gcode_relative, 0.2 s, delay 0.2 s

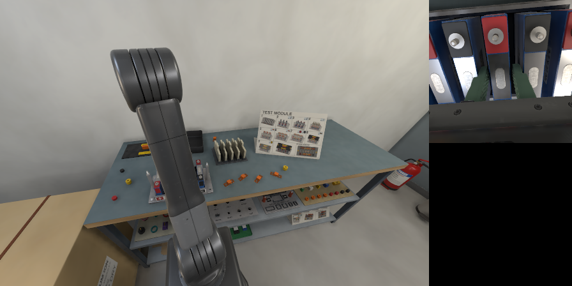R 437 50 94, 0 0 -100, 1 -100 0, 34. Base. Head -11 38. Camera -84 -16 684, 77 -15 -62, -19 -98 0

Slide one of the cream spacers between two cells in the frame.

G91 G1 X0.2 Y0.4 Z5.9 A0.0 B0.0 C0.0 S41.3
